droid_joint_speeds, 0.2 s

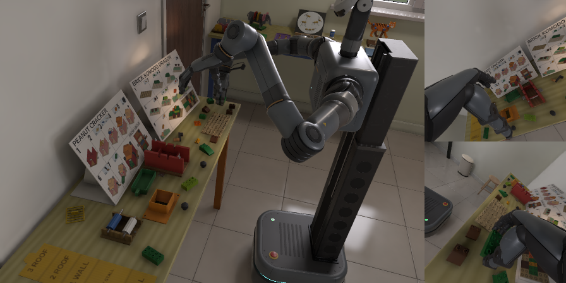R joints 18 72 -27 97 107 -68 -69, 501 -342 61, 0 0 -100, 17 99 0, 58, tips 17 7 124, 27 81 125, 6 81 125, -13 42 57. L joints 52 74 -17 124 72 -98 51, 542 246 423, 0 0 -100, -100 0 0, 96, tips 17 13 122, 29 -106 123, 6 -107 125, -18 -107 121. Torso joints 655. Camera 424 1286 977, 5 -81 -59, -99 -12 7

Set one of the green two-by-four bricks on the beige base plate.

[0.11, -0.08, -0.13, 0.48, -0.31, 0.20, 0.63, 0.55, 0.000, 0.000, 0.000, 0.000, 0.000, 0.000, 0.000, 0.000, 0.000, 0.000, 0.000, 0.000, 0.01, 0.00, -0.01, 0.00, 0.00, -0.01, 0.01, 0.00, 0.000, 0.000, 0.000, 0.000, 0.000, 0.000, 0.000, 0.000, 0.000, 0.000, 0.000, 0.000, 0.000]
